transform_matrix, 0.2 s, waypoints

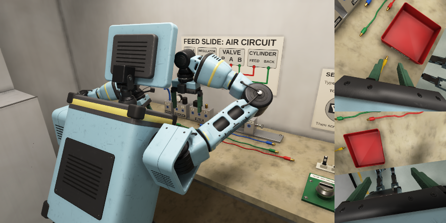R 339 -136 266, 0 0 -100, 0 -100 0, 110. L 455 161 111, 11 -43 -90, -96 -27 1, 40. Base. Camera -453 -587 647, 75 53 -40, 55 -83 -7
right matrix: 1.000 0.000 0.000 0.339 0.000 -1.000 0.001 -0.136 0.000 -0.001 -1.000 0.266; gripper: 0.110
left matrix: 0.244 -0.964 0.107 0.455 -0.864 -0.266 -0.428 0.161 0.441 0.012 -0.897 0.111; gripper: 0.040
base: 0.000 0.000 0.000

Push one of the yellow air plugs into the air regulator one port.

right matrix: 1.000 0.000 0.000 0.339 0.000 -1.000 0.000 -0.136 0.000 0.000 -1.000 0.265
left matrix: 0.085 -0.995 0.044 0.468 -0.863 -0.096 -0.496 0.163 0.498 0.004 -0.867 0.056
